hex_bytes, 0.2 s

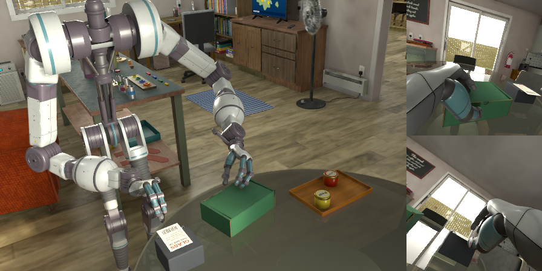R -204 776 1038, 42 47 -77, 22 -88 -42, 22, tips 21 37 153, 30 79 155, 6 79 155. L 51 792 1227, -39 62 -68, -65 34 68, 51, tips 22 -24 153, 30 -93 155, 5 -98 155. Camera 881, -3 43 90, 100 8 0

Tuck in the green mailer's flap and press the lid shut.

7FF7F3922800801800CFA8008008008008008008008008007FF8007FF80080080096E8008008008008008008048087F4
